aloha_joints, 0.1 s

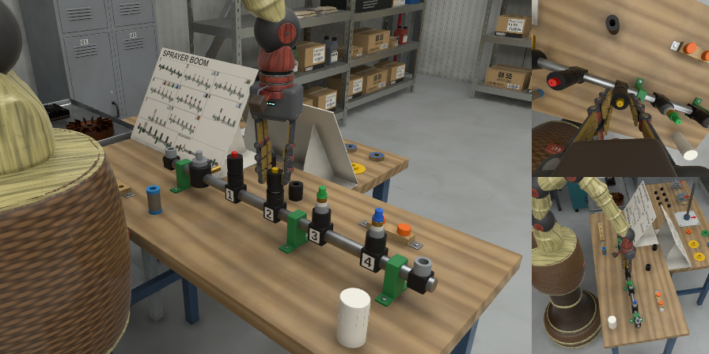R joints 9 11 41 101 0 27 -43, 497 -76 144, 0 0 -100, 55 -83 0, 32. Torso joints 313. Base. Camera -4 -799 558, 50 75 -43, 83 -55 0
[0.164, 0.184, 0.713, 1.766, 0.006, 0.475, -0.758, 0.24, 0.313, 0.000, 0.000, 0.000]

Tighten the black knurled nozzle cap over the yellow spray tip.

[0.167, 0.189, 0.710, 1.763, 0.016, 0.482, -0.255, 0.00, 0.313, 0.000, 0.000, 0.000]
